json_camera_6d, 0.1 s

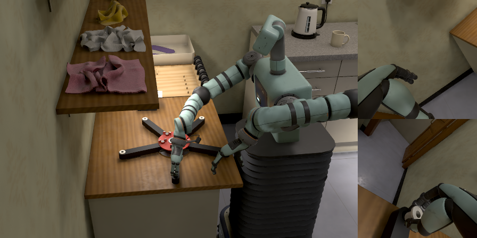R -16 227 1629, -12 86 49, -24 46 -86, 11, tips 13 25 104, 20 48 106, 5 48 105. L 161 158 1266, 0 84 54, 96 -15 23, 81, tips 13 10 103, 18 -89 104, 3 -90 105. Base. Camera 1123, 0 -84 -54
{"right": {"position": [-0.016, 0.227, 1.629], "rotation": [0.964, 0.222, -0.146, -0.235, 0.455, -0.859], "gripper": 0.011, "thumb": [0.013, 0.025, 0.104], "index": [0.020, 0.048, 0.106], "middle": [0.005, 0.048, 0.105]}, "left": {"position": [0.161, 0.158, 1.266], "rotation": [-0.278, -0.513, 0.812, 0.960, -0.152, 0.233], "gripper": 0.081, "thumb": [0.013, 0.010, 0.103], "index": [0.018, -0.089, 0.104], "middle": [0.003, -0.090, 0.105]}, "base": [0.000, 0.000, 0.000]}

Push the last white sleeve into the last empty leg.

{"right": {"position": [-0.014, 0.229, 1.628], "rotation": [0.963, 0.229, -0.142, -0.234, 0.453, -0.860], "gripper": 0.000, "thumb": [0.014, 0.035, 0.101], "index": [0.018, 0.040, 0.103], "middle": [0.005, 0.045, 0.103]}, "left": {"position": [0.161, 0.158, 1.266], "rotation": [-0.278, -0.513, 0.812, 0.960, -0.152, 0.233], "gripper": 0.081, "thumb": [0.013, 0.010, 0.103], "index": [0.018, -0.089, 0.104], "middle": [0.003, -0.089, 0.105]}, "base": [0.000, 0.000, 0.000]}
